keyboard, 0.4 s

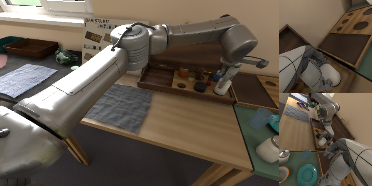R 559 207 250, 0 100 0, -57 0 82, 67, tips 12 9 134, 26 92 136, 7 93 135, -11 44 71. L 389 349 465, -1 100 0, -68 0 -73, 41, tips 13 -18 134, 26 -75 136, 7 -75 135, -11 -47 60. Base. Head 17 41. Camera 431, 0 66 75, 100 0 0

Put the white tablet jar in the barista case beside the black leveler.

R> a2 r1 L> a3 x15
